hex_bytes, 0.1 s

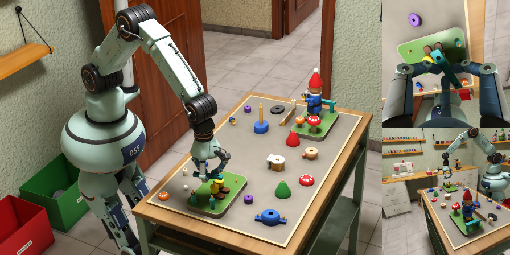R -34 1002 1353, 2 100 3, -97 2 -24, 19, tips 0 -18 132, 17 9 133, -14 7 131. Base. Camera 1126, -5 52 86, 100 9 0

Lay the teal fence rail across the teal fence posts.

8498318887F780B8AFF86800800800800800800800800800800800800
